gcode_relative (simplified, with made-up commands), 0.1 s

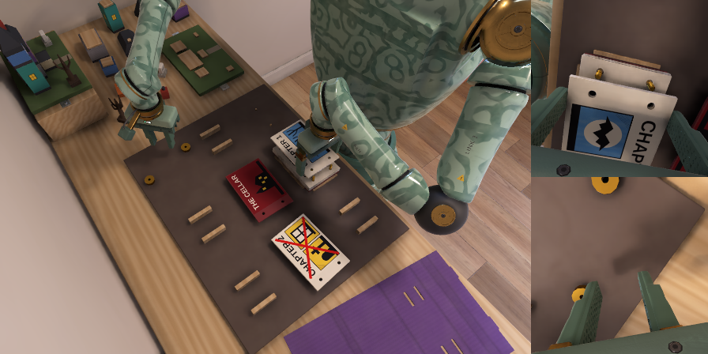R 543 -249 55, 1 0 -100, 60 -80 1, 38. L 295 59 70, 0 0 -100, 100 -9 0, 99. Base. Camera 717 342 823, -34 -38 -86, -74 67 0

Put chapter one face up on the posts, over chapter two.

T2 G91 G1 X0.4 Y4.3 Z-2.2 A0.0 B0.0 C-0.3 S94.5
